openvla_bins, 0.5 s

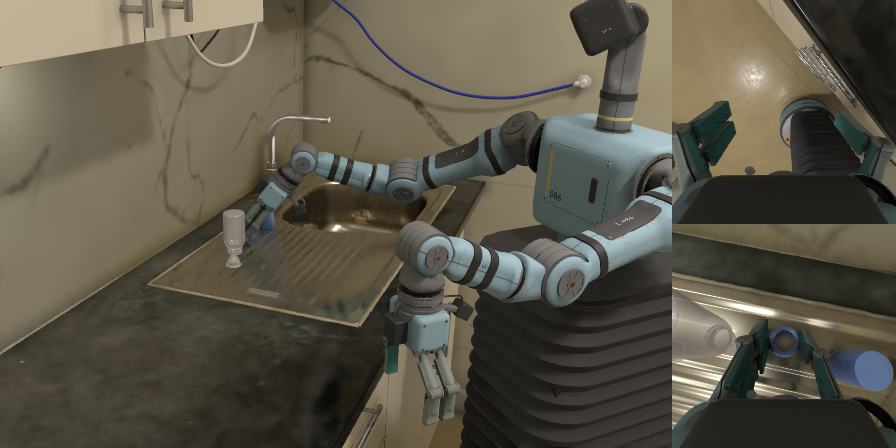R -218 9 1730, -62 70 36, 14 -35 92, 39. L 112 248 1031, -2 93 36, -42 -33 84, 120. Camera 657, 2 -93 -36

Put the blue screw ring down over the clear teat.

155 114 104 128 140 131 59 128 128 128 128 128 128 255
